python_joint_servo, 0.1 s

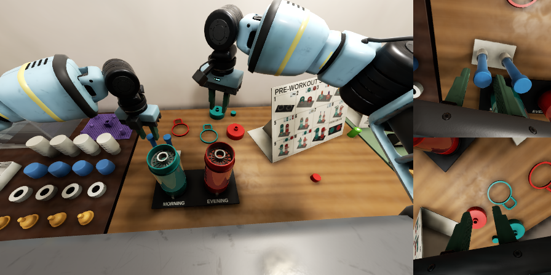R joints 123 18 -88 81 98 -96 94, 538 -63 231, 0 0 -100, 50 87 0, 32. L joints 117 39 -94 102 93 -88 -126, 499 178 147, 0 0 -100, -16 -99 0, 38. Torso joints 433. Base. Camera 176 -4 518, 63 -4 -77, -6 -100 0
right.servo_j([2.143, 0.306, -1.529, 1.411, 1.706, -1.684, 1.637])
right.gripper.move(0.032)
left.servo_j([2.048, 0.682, -1.633, 1.783, 1.617, -1.538, -2.199])
left.gripper.move(0.038)
torso.move(0.433)
base.move(0.000, 0.000, 0.000)

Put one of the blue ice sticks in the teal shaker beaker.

left.gripper.move(0.019)
